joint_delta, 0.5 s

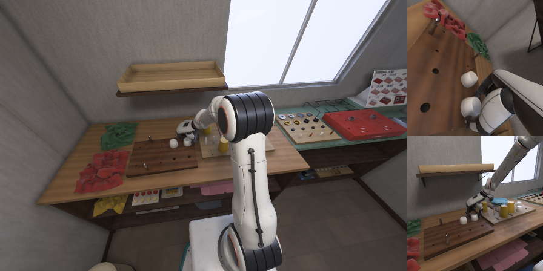R joints -7 26 107 55 31 -119, 676 168 904, 21 -8 -98, 49 87 3, 32, tips 20 29 176, 22 101 178, 9 64 89, -14 61 79, -31 60 72. Torso joints 521. Base. Head -8 45. Camera 23 146 1590, 70 -10 -70, -14 -99 0

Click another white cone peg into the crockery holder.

R527458487404552561514t501488500i500513500m500499508r500500505l500500504 B500500500
